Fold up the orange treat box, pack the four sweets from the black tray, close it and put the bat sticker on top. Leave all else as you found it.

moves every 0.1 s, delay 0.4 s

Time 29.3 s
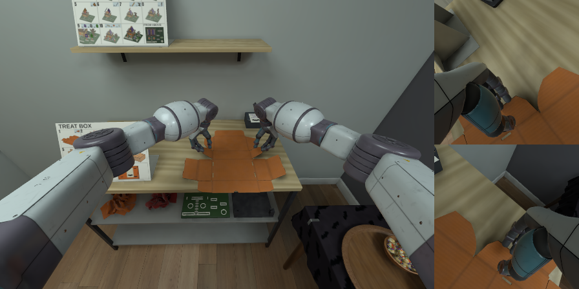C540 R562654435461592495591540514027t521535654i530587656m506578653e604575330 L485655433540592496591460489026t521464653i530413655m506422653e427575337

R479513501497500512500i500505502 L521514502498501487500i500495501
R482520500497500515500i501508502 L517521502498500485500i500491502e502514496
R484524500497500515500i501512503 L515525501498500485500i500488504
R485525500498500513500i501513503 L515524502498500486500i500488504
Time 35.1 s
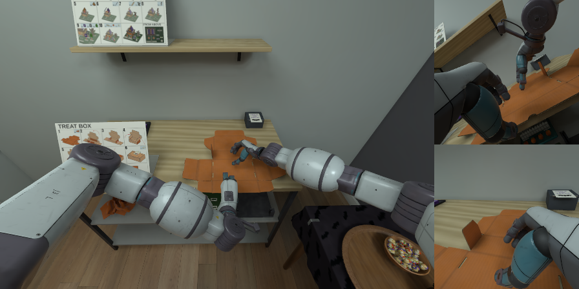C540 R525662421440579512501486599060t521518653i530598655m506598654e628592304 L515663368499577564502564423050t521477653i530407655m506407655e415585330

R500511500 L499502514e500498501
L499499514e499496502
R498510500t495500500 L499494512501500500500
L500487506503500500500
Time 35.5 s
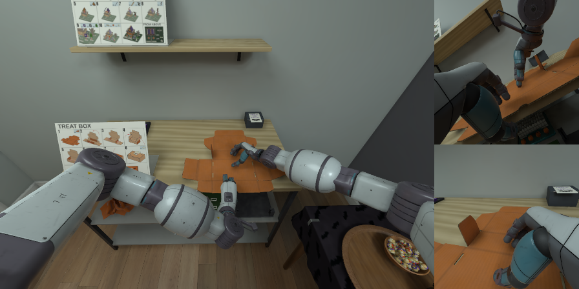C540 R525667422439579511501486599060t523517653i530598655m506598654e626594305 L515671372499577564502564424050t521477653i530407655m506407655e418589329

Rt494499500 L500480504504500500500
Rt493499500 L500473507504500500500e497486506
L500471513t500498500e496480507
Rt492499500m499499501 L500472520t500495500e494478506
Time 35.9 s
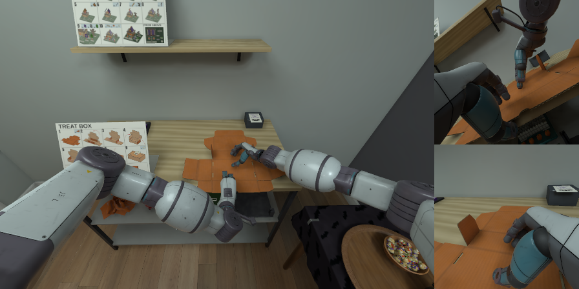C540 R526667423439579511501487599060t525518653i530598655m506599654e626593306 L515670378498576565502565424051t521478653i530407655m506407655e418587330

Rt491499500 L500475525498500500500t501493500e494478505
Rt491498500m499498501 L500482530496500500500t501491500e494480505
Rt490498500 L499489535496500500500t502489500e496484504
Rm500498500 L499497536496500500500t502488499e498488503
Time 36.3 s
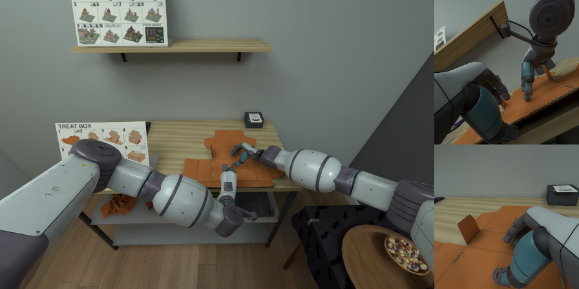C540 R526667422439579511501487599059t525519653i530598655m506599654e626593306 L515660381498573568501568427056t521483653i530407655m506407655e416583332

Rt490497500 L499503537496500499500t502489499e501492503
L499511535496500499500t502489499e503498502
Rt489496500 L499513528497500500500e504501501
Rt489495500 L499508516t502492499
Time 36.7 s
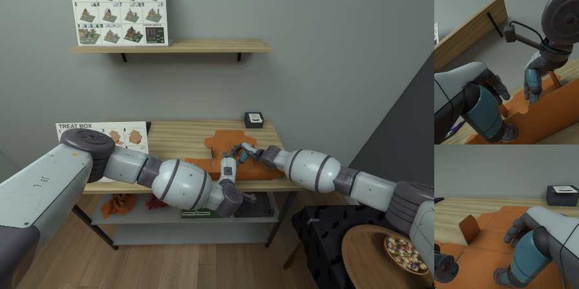C540 R526667423439579512501487599059t523519653i530598655m505599655e626594306 L515653393498576565501565424054t520481654i530407655m506407655e414575334

Rt489492500 L498504508500500500500
Rt490489500
Rt489488499 L499504506t502495499
R500510500t489486499 L499501500501499500500t502494499i500501500m500501500
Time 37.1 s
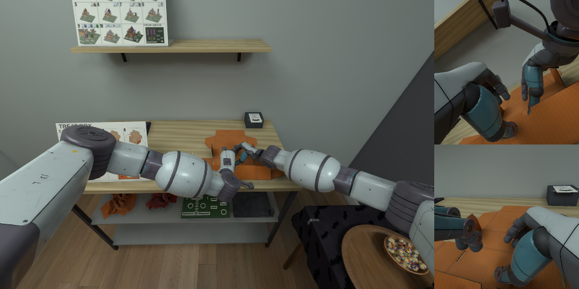C540 R525667423439578511502487599054t522524653i530598655m506598655e626594307 L515656404499580560501560420049t521476653i530407655m506407655e416573335

R500509500t489485499m501500500 L499494488500499500500
R500508499t489485499m501501500 L499489475499497500500t501495500e495497500
Rt489485499 L497490464498493500500t500498500e499501500
Rt489485499m500501500 L494494459498490498500t500500501e499509497
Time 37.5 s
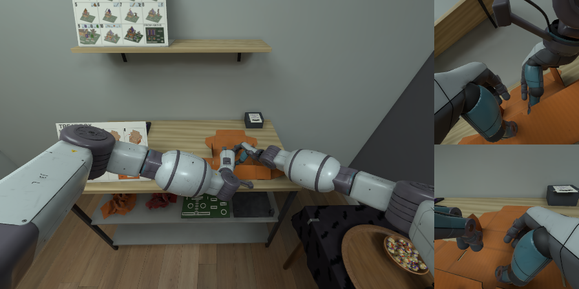C540 R525667423439578511502487599053t522524653i530598655m505597655e626594307 L515656404499581559501559419048t522475653i530407655m506407655e415573335

R501508498t490484499 L490498458498489495500t499502501e495515493
Rt490485499 L483502459498488488500t499505501e485521488
Rt490486499 L473509461498487479500e470529479
L467514462498486474500e459534470
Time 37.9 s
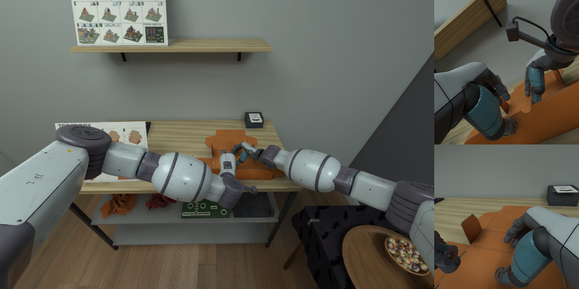C540 R525666423439578511502487599056t521521653i530598655m506598655e626593306 L513652391496582557507557418043t523471653i530408655m506408655e413572334

L465514463499486471500t499502500e457534464
L467516466500486472500e460531463
Rt491488500 L471519472499486475500e466531463
L478523485499487480500e476537461
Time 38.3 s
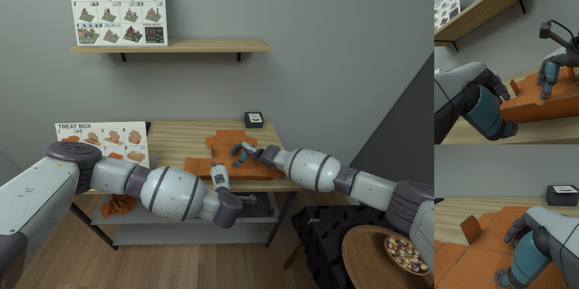C540 R525666423439578511502487599060t521517653i530598655m506598655e626593306 L506652375503584555530552420046t522474654i530408655m506408655e405581329

Rt492489500 L486529503500488488500e491543464
Rt492490499 L492527511501491494500e501536474
L497515508501495498500e503519487
Rt492490499
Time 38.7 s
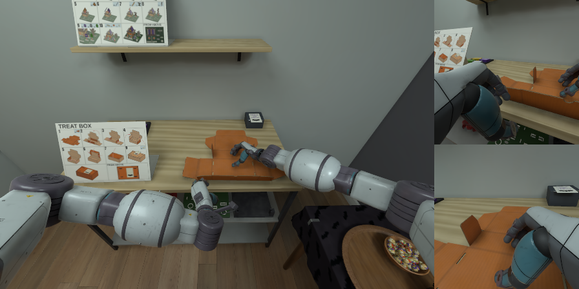C540 R525666423439579511502487599062t520516653i530598655m506598655e626593306 L494658361525579557563531429048t521476654i530408655m506408655e389594313

hold
Rt492491499
Rt493492499
hold
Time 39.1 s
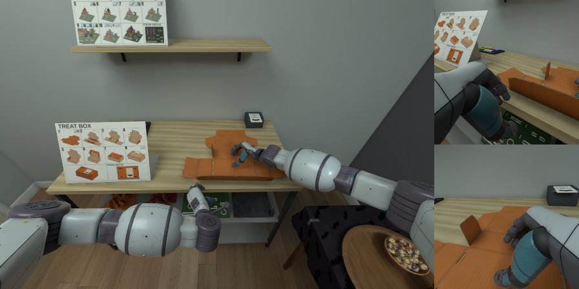C540 R525666423439579511502487599061t521516654i530598655m506598655e626593306 L489667363526575561576523439048t521476654i530408655m506408655e386608302

L501501501
hold
Rt493492500 L501501500
hold
Rt493493500
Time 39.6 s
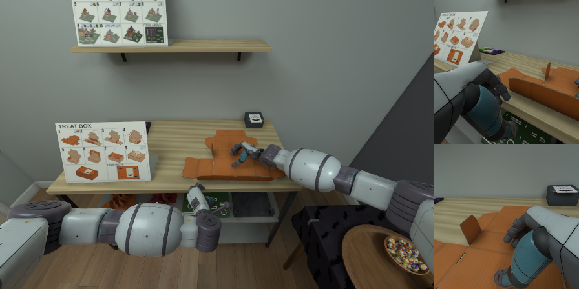C540 R525666423439579511502487599061t521516653i530598655m506598655e626593306 L489668363526575561576523439048t521476654i530408655m506408655e387608302

L500501502499501500500
L497498513499504501500
Rt493493499 L493494525500508503500e486480505
L491492531500511503500e483474507
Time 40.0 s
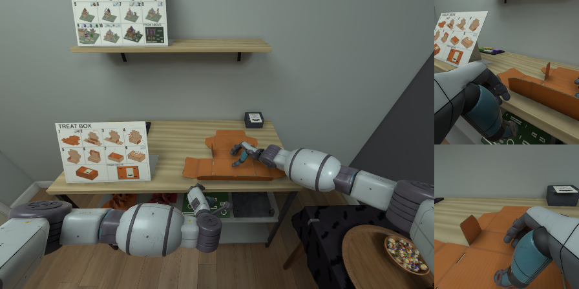C540 R525666423439579511501487599061t521517653i530598655m506598655e626593306 L490668363526575561576523439048t521476654i530408655m506408655e387608302

Rt493493499 L491492531500512503500e482473505
L493492528500514504500e482474503
Rt493494500 L495492524500516506500e482472503
L497494520499519507500e482472502
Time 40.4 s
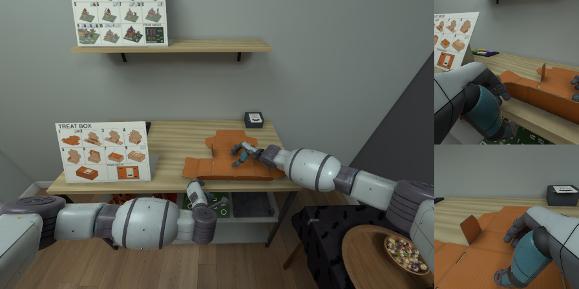C540 R525666423439579511501487599061t521517653i530598655m506598655e626593306 L488666370529576558570525433048t521476654i530408655m506408655e384604303

L499494518499521507500e482471501
L503494518500521507500e487472504
Rt493495500 L509493519500521507500i501498500e494474508
L516494517500517506500e502480511
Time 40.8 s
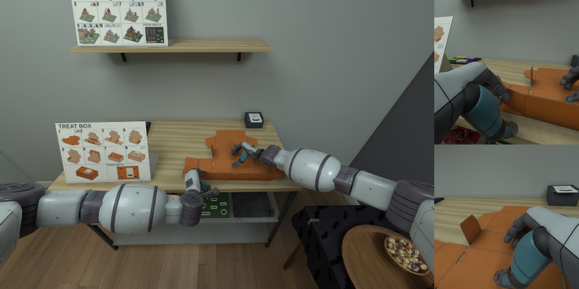C540 R525666423439579511501487599061t521517653i530598655m506598655e626593306 L486663381535579551551530419048t521476654i529409655m506408655e377593305

L522495513500512504500e510488514
L527498507499506502500e516497515
L529500503e520504515
L520501501e514504510
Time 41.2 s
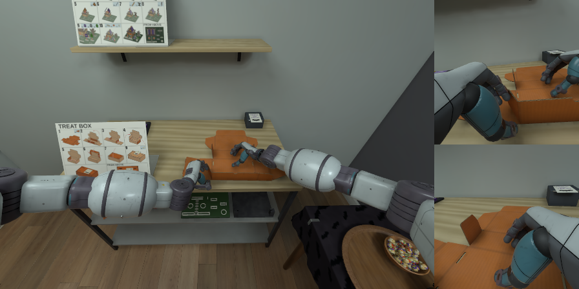C540 R525666423439579511501487599060t521517653i530598655m506598655e626593306 L489660388540583540521534408048t521476654i530409654m506408655e372581307

L508501501
Rt493495499
hold
hold
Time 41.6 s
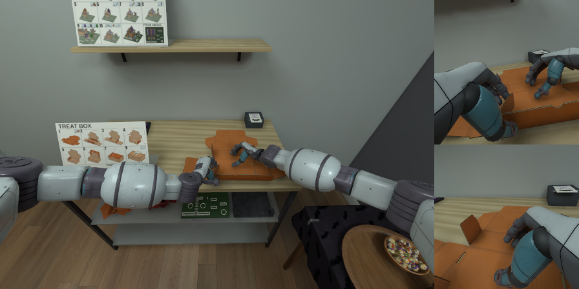C540 R525666423439579511501487599060t521517653i530598655m506598655e626593306 L500659390540584536513534407048t521476654i530407654m506408655e378579314

L501503501t500496500m500503500
L501504501t500494500m500505500
L501505500500501500500t500499500m500505500
Rt493496500 L501505500m500505500
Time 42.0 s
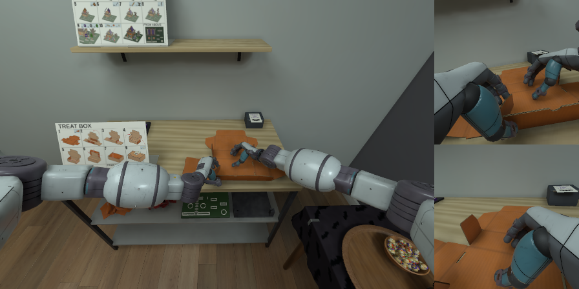C540 R525666423439579511501487599060t521517653i530598655m506598655e626593306 L501659390540584536513534407049t521477654i530407654m506408655e380579315

L502505500500500500500m500505500
L503505500m500505500
L503504499m500505500
L503503499m500505500
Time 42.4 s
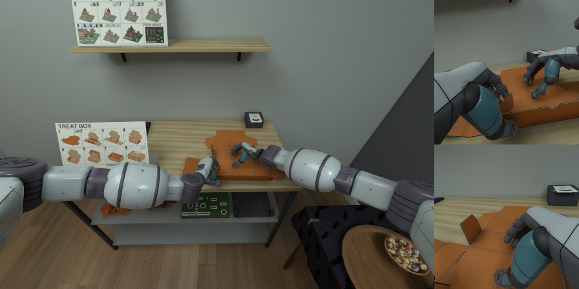C540 R525666423439579511501487599060t521517653i530598655m506598655e626593306 L501660390541584536513534407044t521474654i530406655m506413655e380580315

L503502499m500505500
L503502498m500505500
L503502498m500505500
L503502499t500497500m500501500
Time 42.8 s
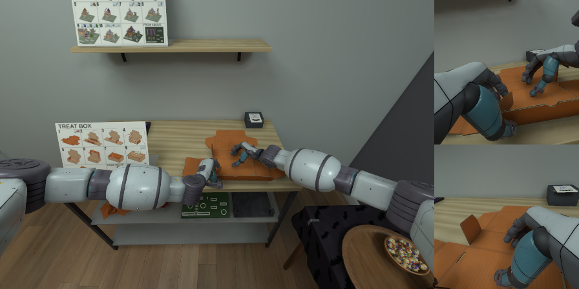C540 R525666423439579511501487599060t521517653i530598655m506598655e626593306 L502662389541584536513534407042t521475654i530406655m506419655e381581315

L503502499t501490499i499504500m500502499
Rt493496501 L503502498t501484497i499509499m500503498
Lt501481495i499512498m500505497
L502501500t501490497i500507498m500504498
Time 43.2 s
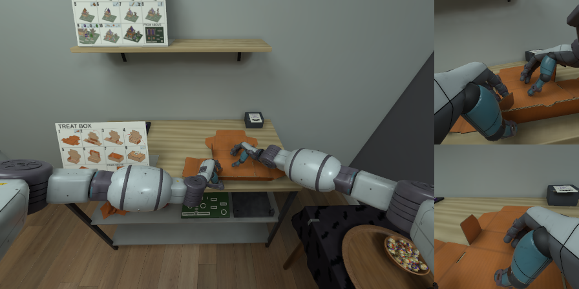C540 R525666423439579511501487599060t521517653i530598655m506598655e626593306 L503662388541584536513534407039t521475654i530407655m506424655e382582315

Rt493496500 L501501500t501497500i500502500m500506499
Rt493496499
L500501500i500500501
L500502500t500497500i500502500m501505499
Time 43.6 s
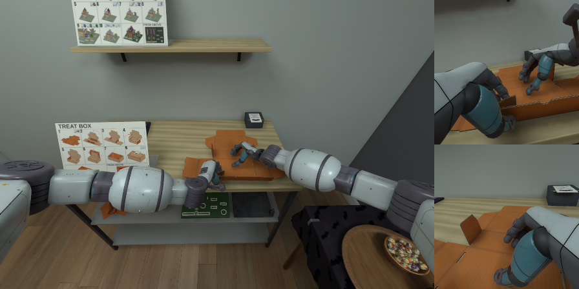C540 R525666423439579511501487599060t521518654i530598655m506598655e626593306 L504663387541584536513534407019t522461651i529417653m506426653e382583315

L500502500t500497500e501498501
Rt493496499 L500502500m500504500e501498501
L500501500t500497500i500502500e500499501
Lt500496499m500503499
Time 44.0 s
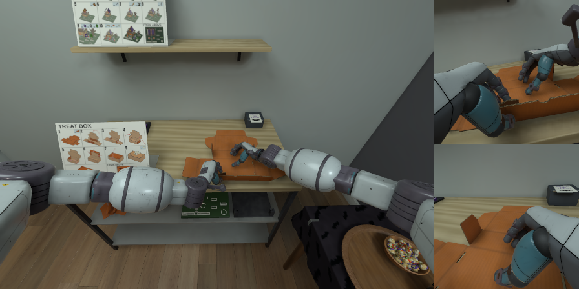C540 R525666423439579511501488599060t521518654i530598655m506598655e626593306 L504662387541584536513534407017t522461652i529417654m506429653e382583315

Li500502500m500504499
Lt501495499i500502500
Lt501494499i500503500m500505499
Lt501491498i500504499m500505498
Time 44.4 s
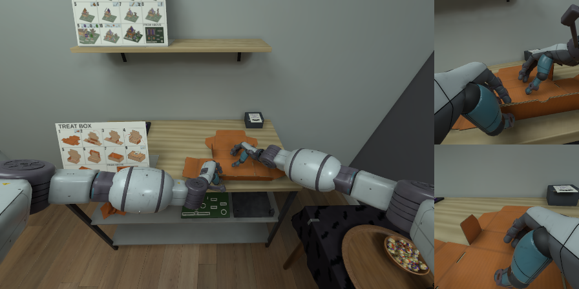C540 R525666422439579511501488599060t521518653i530598655m506598655e626593306 L504663386541584536513534407013t522459652i529420653m506432654e382583315

hold
L498499503t500497499i500500499m500502499
L496496504t500501500i500497501m501500500
L494490503t500502500i500496501m500499500
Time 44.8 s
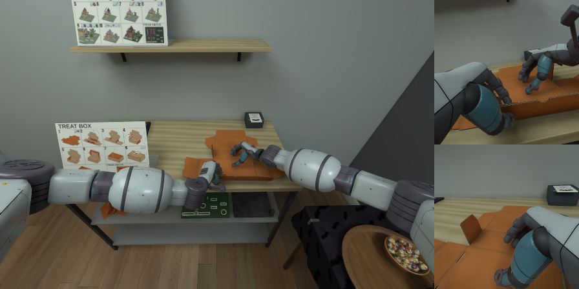C540 R525666422439579511501487599060t521518653i530598655m506598655e626593306 L504663386541584536513534407010t522458652i529422653m506433654e382583315

L492483501i500497501
Rt493497500 L493475500t500501499i500497500m500499499e489482499
L496468500499500499500t500501499i500497500m500498499e490478501
L504471509497499497500t500505500i500493500m500493499e498482505
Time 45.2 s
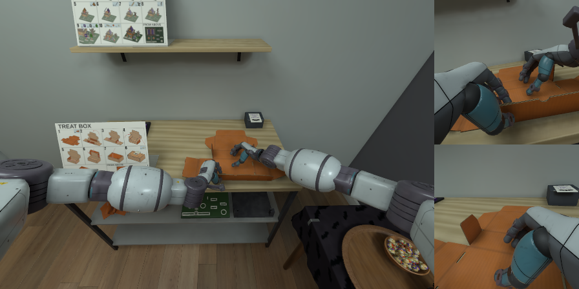C540 R525666422439579511501487599060t521518653i530598655m506598655e626593306 L504662387541584536512534407010t522459652i529423653m505432655e382582315

L514483520495499495500t500510501i500489501m500486500e510490511
R500503500 L523491528495499494500t500513501i500487501m500485500e519495516
R501495500t494497500 L525494532494498493500m500485501e522497517
R507476498 L526494533494498493500t500504500e524497516
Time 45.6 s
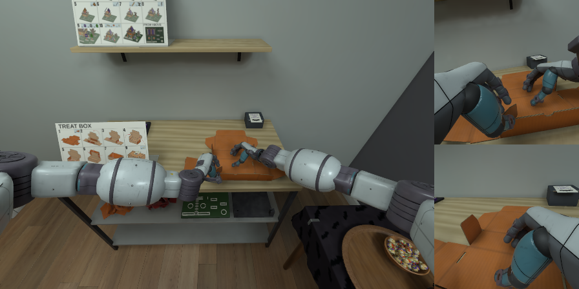C540 R525666423439579511501487599060t521517653i530598655m506598655e626593306 L501651387541584536513534407017t521462652i529419653m506430654e377575314

R514456494t498499500 L525493531495499493500i501500500e525498515
R519450487502501499500t504501500 L523496526496499493500i500502500e523500513
R521460477501503498500t506502500 L519506521495498494500
R525473466502506497500e532496465 L512516514i500503500
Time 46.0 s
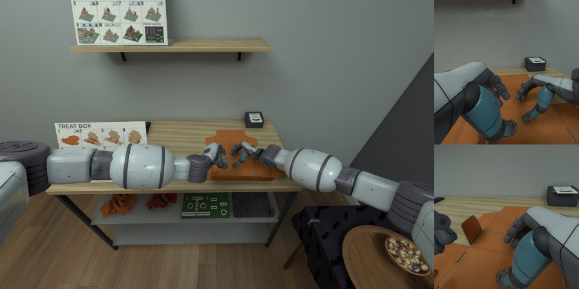C540 R525665422440579511501487599061t517517653i530598655m506598655e627593305 L510645397548582530518525405044t521474653i529406654m505414654e384572320

R530481456504509495500e534502454 L506522508499499498500
R533487447504511494500e533505448 L502530502500500499500
R533490444504512494500e531501449 L500532499
R531492445505513495500e526497452 L500520500
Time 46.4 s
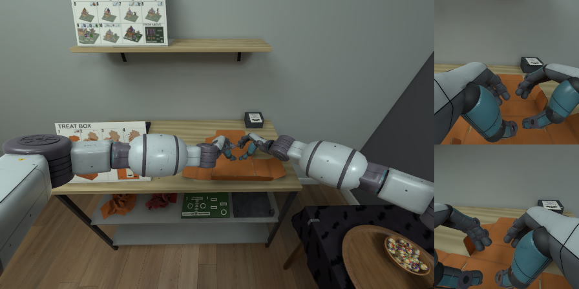C540 R534645415442580515505484599061t520517653i530598655m506598655e638586299 L521645410556579524522514403047t521475653i530407654m505409655e394572326

R527499446504514496500e521498456
R519513448503518499500e511509462 L499502500
R510530450503523503500e499526469
R503541452503526507500e489540475
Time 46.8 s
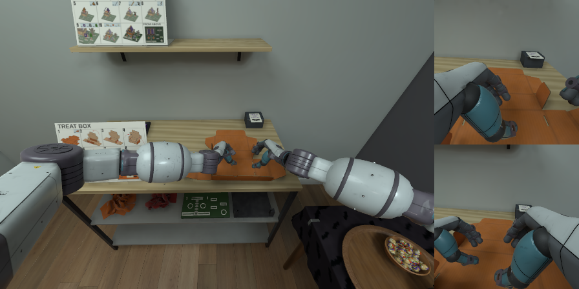C540 R549639393453583530520477595060t521517653i530598655m506598655e652586277 L522656411557579524522514403046t521475653i530409654m505409655e398579326

R499547456503527508500e481548478
R498548473502524508500e474550486
R499544492501520506500e471545494
R499533500500512503500e479530499
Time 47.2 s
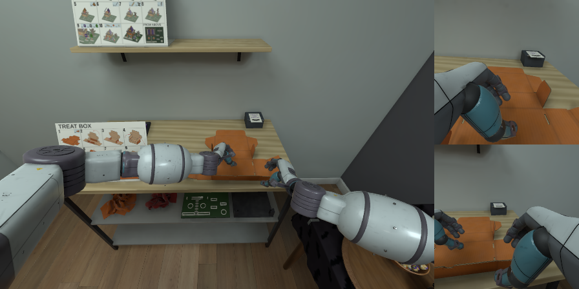C540 R556646372464581547547472584060t521517653i530598655m506598655e657591261 L522657411557579525522514404046t521475653i530409654m505409655e398581325

R499514502500505501500
hold
hold
hold
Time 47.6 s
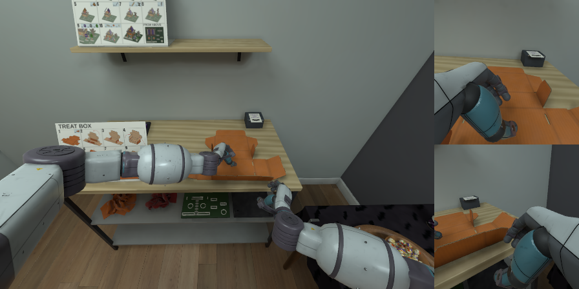C540 R557664363472576559574477564060t521517653i530598655m506598655e648610254 L521657411557579524522514404046t521475653i530409654m505409655e398581325

hold
R500502500
R500503499
R500502499
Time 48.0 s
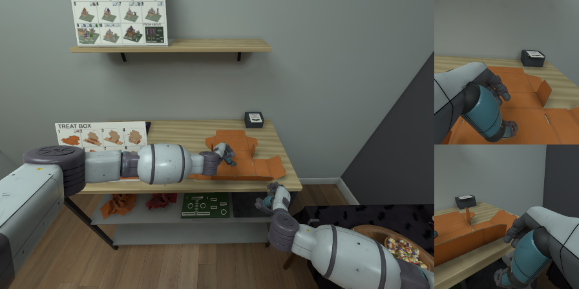C540 R557666363474575560575477562060t521517653i530598655m506598655e646613254 L521657411557579525522514404046t521475653i530409654m505409655e398581325

hold
hold
hold
R501501501t500503500i500497500m500497500 L501511499
R502501502t500505500i500495500m500495500 L502521498
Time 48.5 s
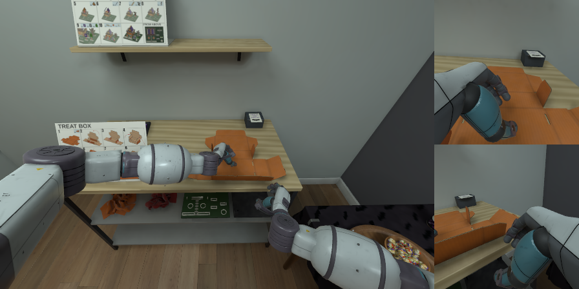C540 R557666363474575560575477562060t521517653i530598655m506598655e646613254 L522657411557579525522514404046t521475653i530409654m505409655e398581325

R502501503i500495500m500495500 L502525498e507515497
R502500504t500504500 L502519499
R502500503t500506499i500496499m500498499 L501514499
R502501502t500499500i500499500m500499500 L500512499
R503501502t500501500i500499500 L500509500
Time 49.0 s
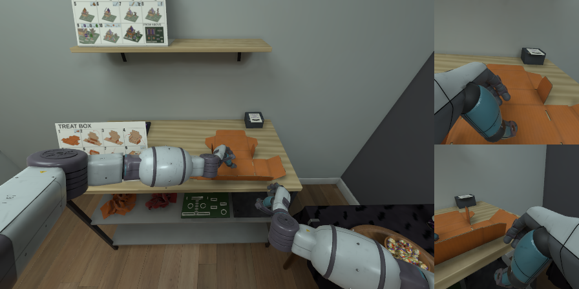C540 R557667364474575560575477562058t521518653i530597655m506597655e646613254 L522660411557579524522514403046t521475653i530409654m505409655e400584324

R503502503t500499501i500501501 L500512500t499501501
L500513500
hold
Lt497503500m499501500
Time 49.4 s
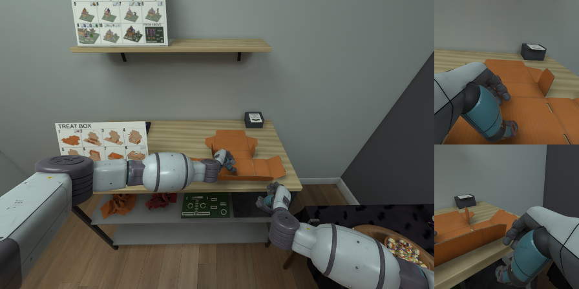C540 R558667365473575560575477562047t521525653i530591654m506592654e646613254 L522668411557578524522514403046t522475653i530409654m506409655e401588324

Lt496503500
Lt495504500
hold
Lt494505500m498502500
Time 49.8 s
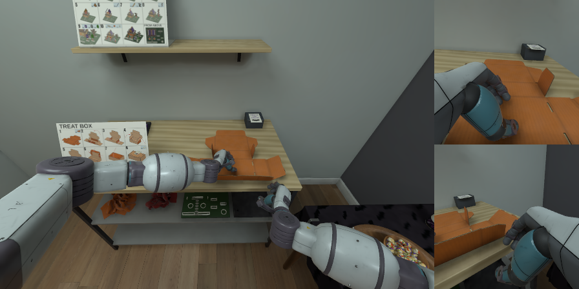C540 R559667366474575560575477562048t521524654i530592655m506592655e646613255 L522668411557578524522514403045t524473653i530409654m507408654e401589324

R501498505 Lt493505501
Lt492505501m498502501
Lt496502501i500501500m499500501
Lt497497500i500504500m500502500
Lt498494499i500505500
R500499504500499500500 Lt498497500i500502500
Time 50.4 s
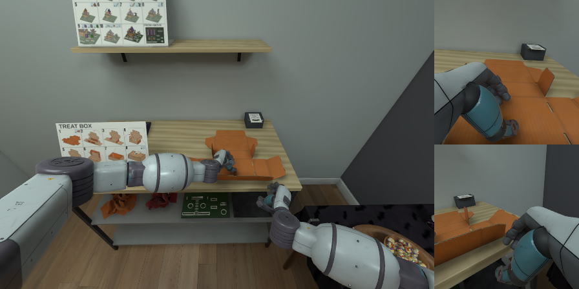C540 R559667366474575560575477562048t521524654i530592655m506592655e646613255 L522668411557578524522514403045t524474653i530409654m506408654e401589324

R503495514500495498500 Lt497499500i500499500
R506491527499490496500 Lt496501500
R507490532499487496500e512477514 Lt496502500i500498500m499502501
R506490531500484495500e513475513
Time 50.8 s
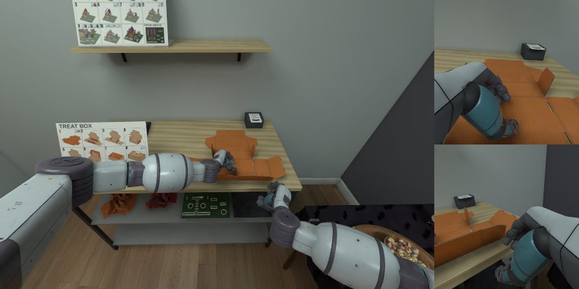C540 R559667367474575560575477562048t521524654i530592655m506592655e646613255 L522668411557578524522514403042t525472653i530412654m507407654e401589324

R505492526500481494500e514474510 Lt496502500
R503492522500479493500e514473508 Lt496502500i500499500
R499493520500478492500e511474509
R495493521500477492500
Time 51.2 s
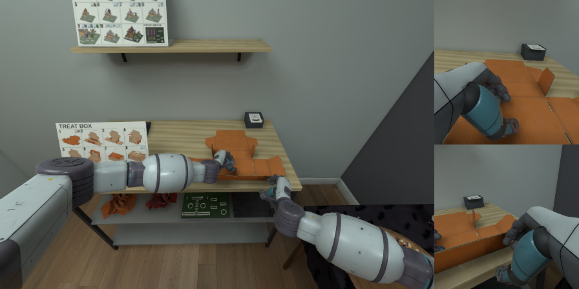C540 R560664375470577556566474571048t521524654i530592655m506592655e649607259 L522668411557578525522515404042t525472653i530411655m507408654e401589324

R487494520500480493500i501502500
R480495517499485495500 Lt496502500
R473497511499491498500i501502499
R469499506
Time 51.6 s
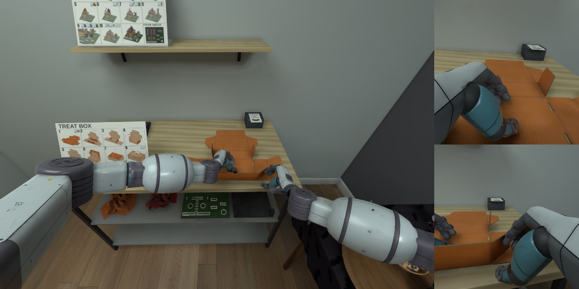C540 R561660384463581546539468587047t521524654i529591655m506592655e654596263 L522668411557578525522515404043t525472653i530410655m507408654e401589324

R478501502500499500500e491508512
R491501501 Lm499500501
hold
Ri500500501
